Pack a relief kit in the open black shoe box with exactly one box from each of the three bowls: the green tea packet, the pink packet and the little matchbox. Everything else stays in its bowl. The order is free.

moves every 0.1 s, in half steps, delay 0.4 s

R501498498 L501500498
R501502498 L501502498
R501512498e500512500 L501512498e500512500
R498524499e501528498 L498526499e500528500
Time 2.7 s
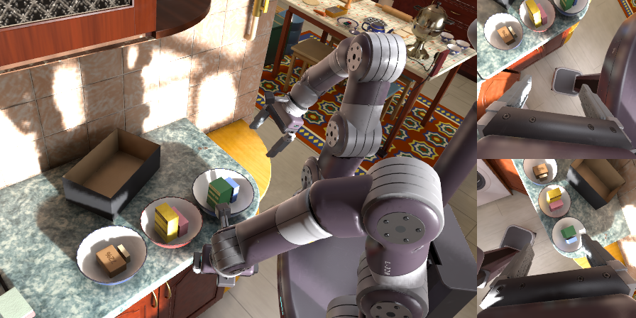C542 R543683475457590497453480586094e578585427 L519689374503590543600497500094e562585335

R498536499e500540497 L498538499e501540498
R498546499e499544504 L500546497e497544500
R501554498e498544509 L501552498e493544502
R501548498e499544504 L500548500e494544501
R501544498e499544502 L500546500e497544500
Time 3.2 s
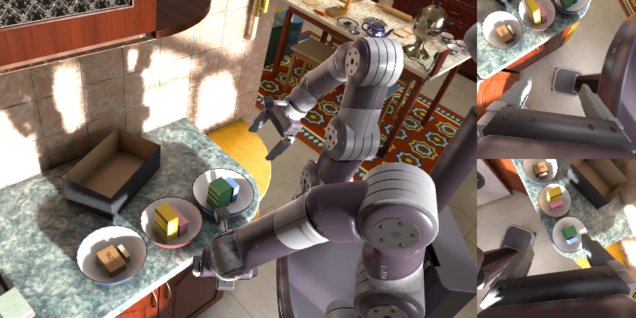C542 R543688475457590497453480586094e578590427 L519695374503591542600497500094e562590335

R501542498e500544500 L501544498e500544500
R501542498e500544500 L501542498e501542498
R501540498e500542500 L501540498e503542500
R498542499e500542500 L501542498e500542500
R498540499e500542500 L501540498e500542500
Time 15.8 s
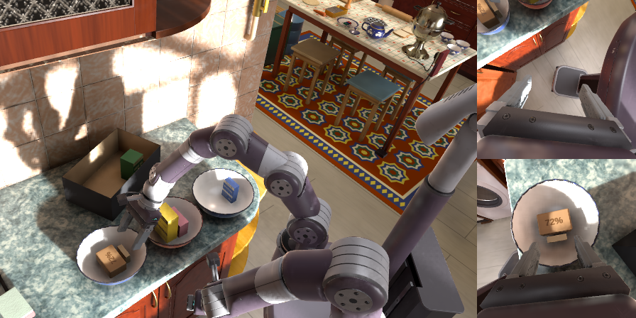C542 R457759437463587467433500574068e520656445 L519729374503591542600497500094e563626335

hold
R501514496500498500500
R498530493500496500500
R494542491
R493544490
R494540491
R499530492
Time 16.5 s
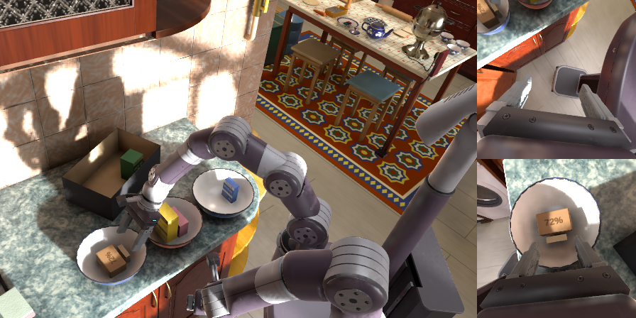C542 R456763437464587466432500573068e518659445 L519729374503591542600497500094e563626335

R498522493
R499516494
hold
R501500498
R503500500500500500479
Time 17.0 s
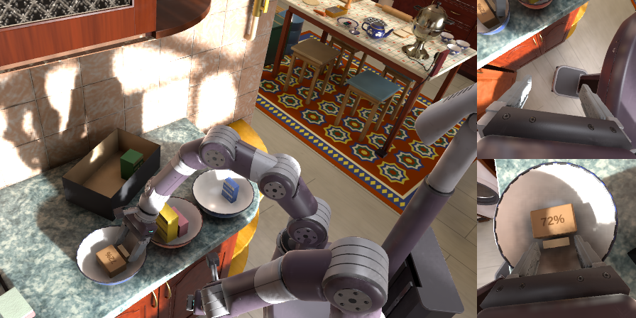C542 R454773435464587466432500573068e514667445 L519729374503591542600497500094e563626335

hold
hold
hold
R501494498
R502478501
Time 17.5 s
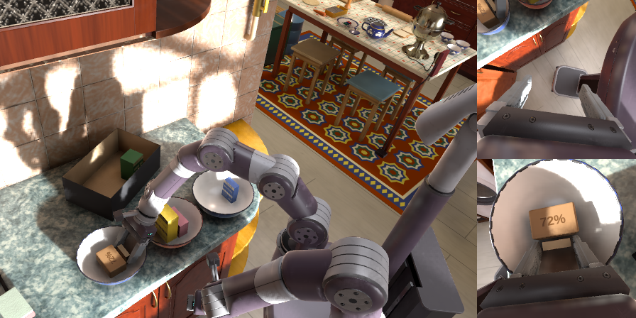C542 R454774434464587466432500573049e514668445 L519729374503591542600497500094e563626335

R504456505
R503430512
R503416517
R496422522
R492442521500502500500
R495468514
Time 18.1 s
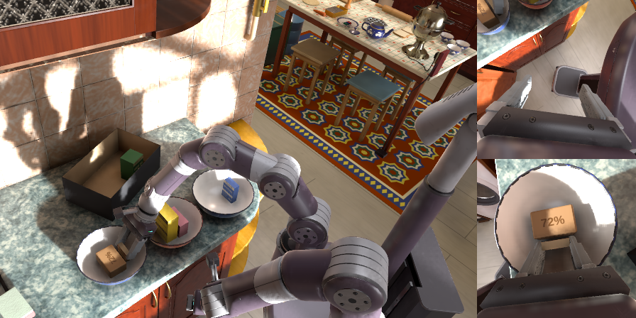C542 R454768435464587466432500573049e517662445 L519729374503591542600497500094e563626335

hold
hold
R501498498
R499494502
R493482512499504502500
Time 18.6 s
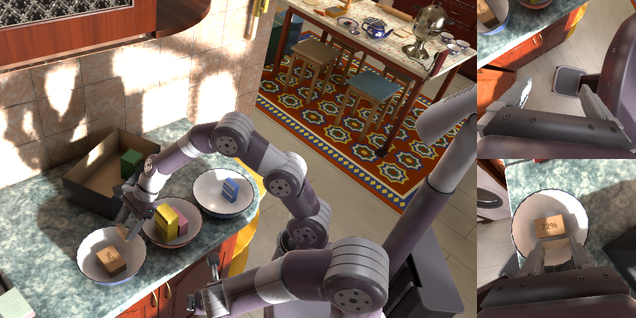C542 R453753440463587466432500574049e521655446 L519729374503591542600497500094e562626335

R484466528499510502500
R468454551498522503500
R452452571498536503500
R441462586498542506500
R436474590498544506500
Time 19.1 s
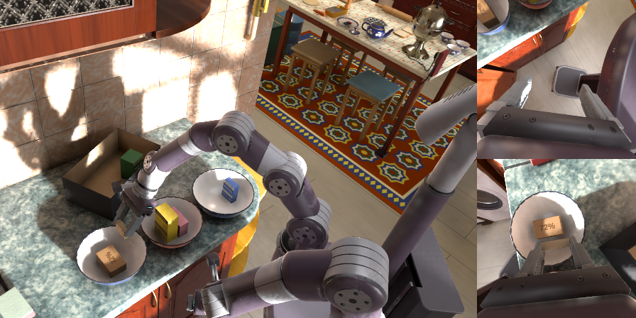C542 R451750443462586467435500576049e522654447 L519729374503590542600497500094e563626335

R432484592498546506500
R432490592500546507500
R431496593501548508500
R434504593501548508500
R437520588501546508500
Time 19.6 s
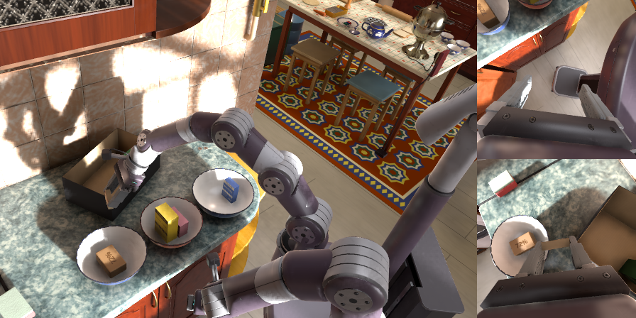C542 R435742464449584481466501594049e519658453 L519729374503591542600497500094e563626335

R442540582501544508500
R452564569502538507500
R464580553502530507500
R478590533502518504500
R489586519503508502500
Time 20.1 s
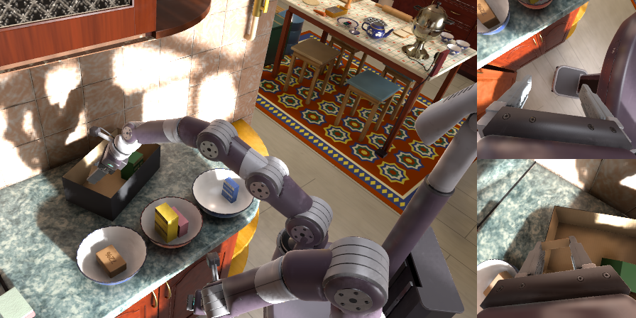C542 R417745488441581504507501600049e511676459 L519729374503591542600497500094e563626335

R495574506
R500556500
R502542497
R502528497
R502514497
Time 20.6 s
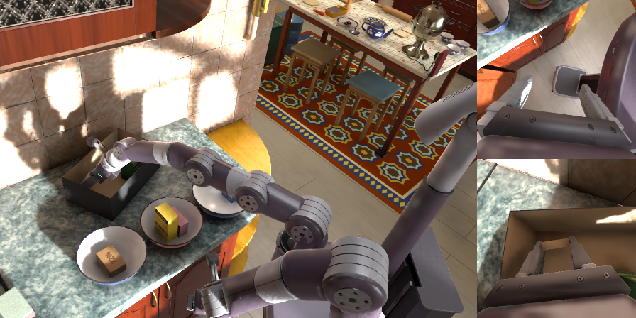C542 R411767497441579513522500598049e506704461 L519729374503591542600497500094e563626335

R502506497499500502517
R502504497500500500500
hold
hold
hold
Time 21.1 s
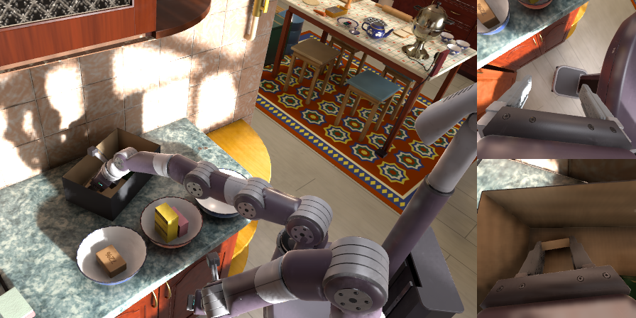C542 R411774497440579513522500598058e507713461 L519729374503591542600497500094e563626335

hold
hold
R504478498
R504456498
R511426496
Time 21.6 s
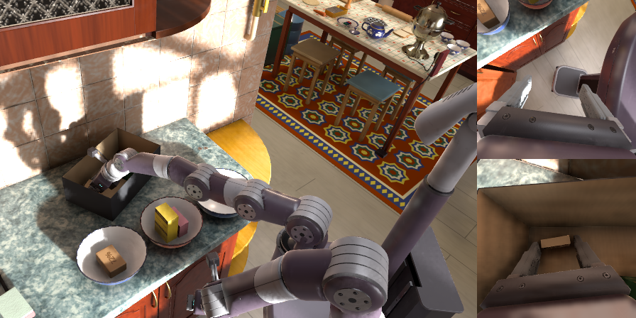C542 R411774497440579513522500598066e507714461 L519729374503591542600497500094e563626335

R522412491500498500500
R536404485500492500500
R555412479500484497528
R575428473498474496500
R587446467498466496500
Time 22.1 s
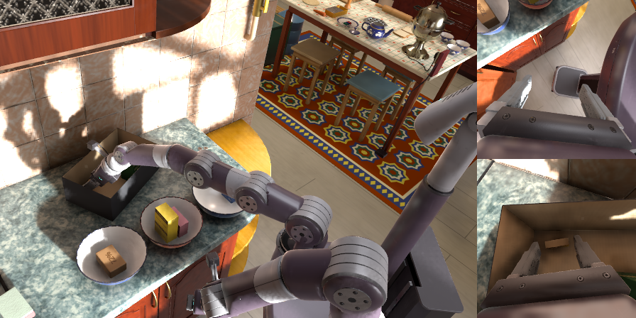C542 R412762496440579513521500598066e507694461 L519729374503591542600497500094e563626335

R596466464499460494500
R600480462499460494500
R604490460499460494500
R607496460499460494500
R606498461499462494500
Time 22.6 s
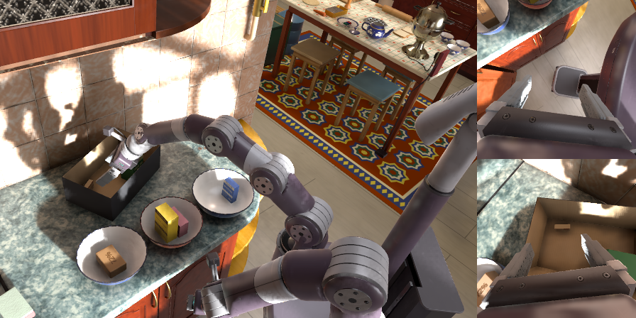C542 R432746490440580499498499600094e519666461 L519729374503591542600497500094e563626335

R606500461499460494500
R606502461501460496500
R606504461501460496500
R607508460501460496500
R603516459502464494500
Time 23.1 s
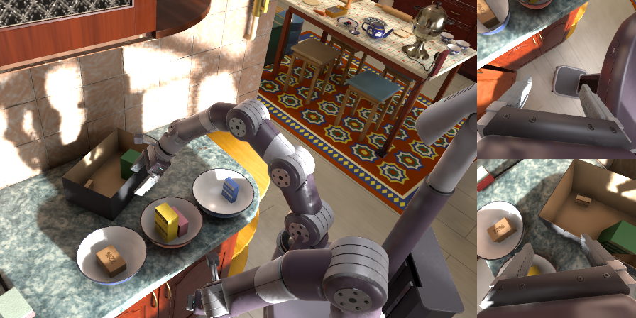C542 R459745481447582480464499593094e533653462 L519729374503591542600497500094e562626335

R589530461501472496500e518490506 Le500502500
R573542462500478497500
R544548471500488497500
R516544482
R502526491
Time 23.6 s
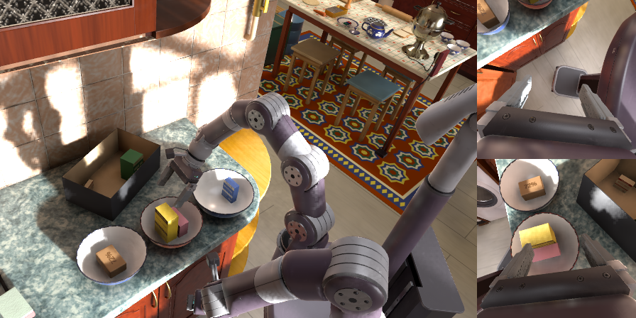C542 R485749472458584467437499577094e542647462 L519729374503591542600497500094e562626335

R499510494
hold
hold
R498512496
R493528492
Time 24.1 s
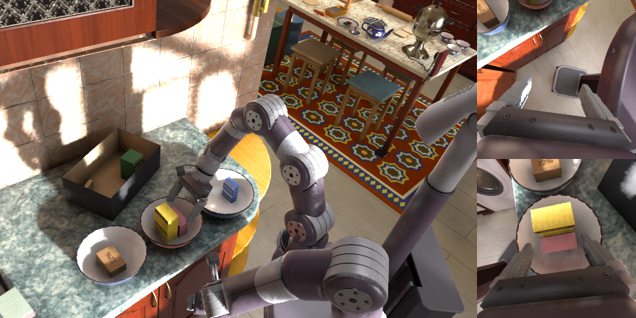C542 R491758468461585465433500574094e540651464 L519729374503591542600497500094e562626335

R492534491
R493530492
R495524494
R498518493
R498508496
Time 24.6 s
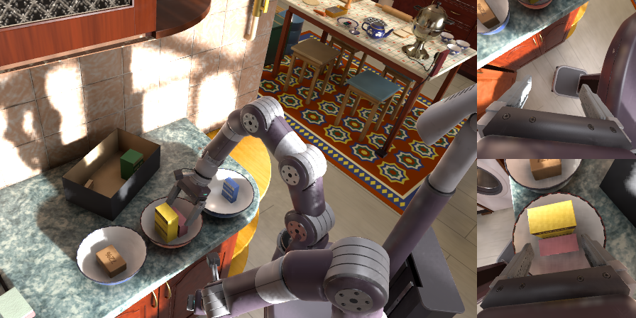C542 R489763467461585464433500574094e538655465 L519729374503591542600497500094e563626335

hold
hold
R504498498500500500483
hold
hold
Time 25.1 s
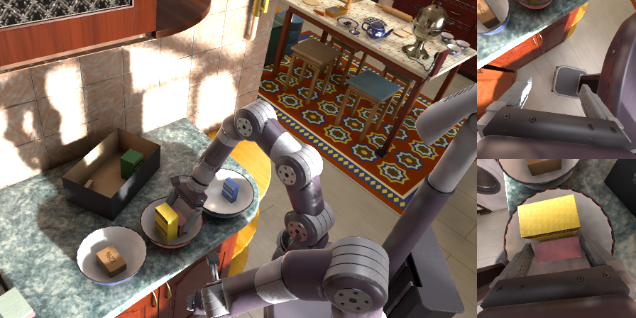C542 R488767466461585465433500574094e536658466 L519729374503591542600497500094e563626335

R501498498
R501494498500500500497
R503478500
R504456501
R506428505
R508410506
R505414506
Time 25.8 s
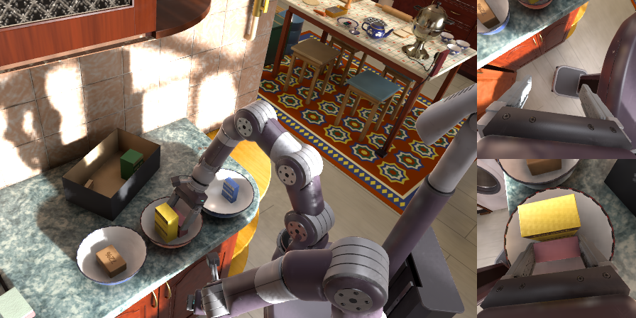C542 R488767466461585464433500574079e536657465 L519729374503591542600497500094e563626335

R501434506
R499464504
hold
hold
hold
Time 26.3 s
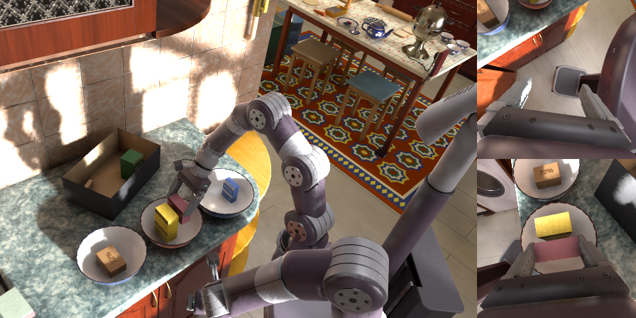C542 R489748468461585465433500574079e544645460 L519729374503591542600497500094e562626335

R496476502500504500500
R486452509500510500500
R466436519500518500500
R446434530500526500500
R424448538500534500500
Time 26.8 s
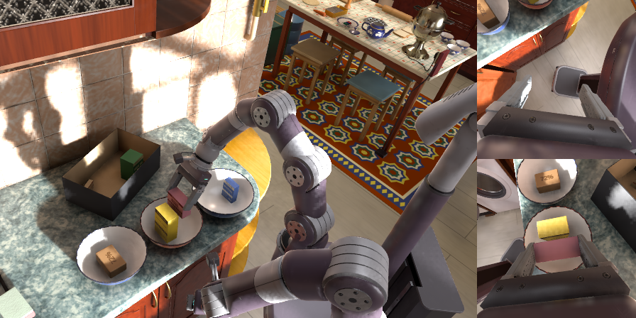C542 R489746468461585464433500574079e545643459 L519729374503591542600497500094e563626335

R409468542502538501500
R401488543502540501500
R399500542500540503500
R400508541500540503500
R399512542502540501500
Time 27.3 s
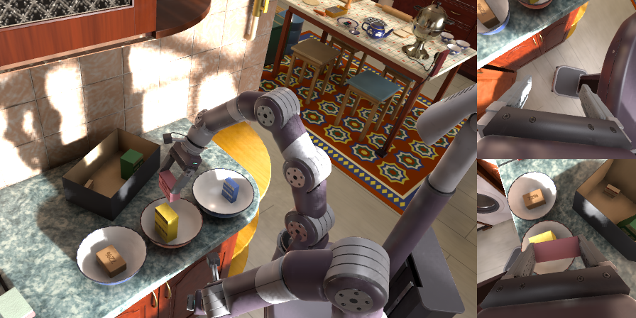C542 R475732476455585474451501587079e542642457 L519729374503591542600497500094e563626335

R400514541502540501500
R402520542502540501500
R406530540503540502500
R413544537503540502500
R425562531500532503500
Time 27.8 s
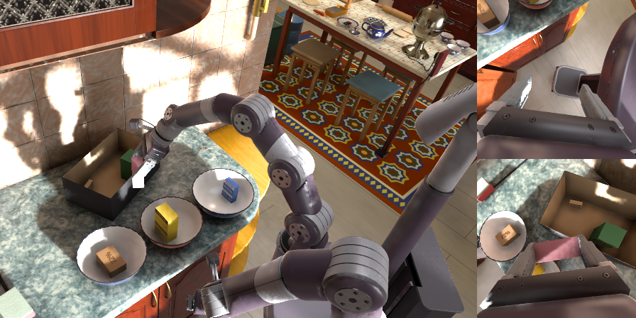C542 R448733487449585492485501599079e527653460 L519729374503591542600497500094e563626335

R438576526500524503500
R457584518502514501500
R473584510
R489572502
R498554499
